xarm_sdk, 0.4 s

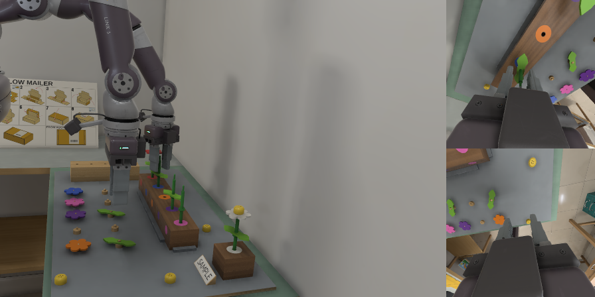R 372 -241 183, 0 0 -100, 0 -100 0, 40. L 536 122 124, 0 0 -100, -90 -43 0, 33. Base. Camera 268 -1025 491, 36 90 -25, 93 -35 10
right.set_servo_cartesian([372.0, -240.6, 182.9, 179.9, 0.2, 0.0])
right.set_gripper_position(366)
left.set_servo_cartesian([536.1, 122.3, 124.3, 179.9, -0.1, -64.4])
left.set_gripper_position(296)
base.move(0.0, 0.0, 0.0)

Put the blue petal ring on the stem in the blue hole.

right.set_servo_cartesian([371.8, -240.6, 182.9, 179.9, 0.2, 0.0])
left.set_servo_cartesian([515.8, 129.1, 184.1, 180.1, -0.1, -60.1])
base.move(0.1, -0.1, 0.0)
